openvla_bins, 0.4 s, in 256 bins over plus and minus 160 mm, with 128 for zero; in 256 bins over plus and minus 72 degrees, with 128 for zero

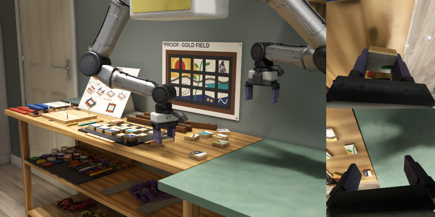R 372 -40 1389, 0 98 19, 72 14 -68, 94. L 4 115 1399, 0 98 19, -85 10 -52, 49. Base. Camera 446, 0 -98 -19

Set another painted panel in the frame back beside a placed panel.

128 128 128 128 128 128 255 106 111 197 128 166 135 107 128 128 128
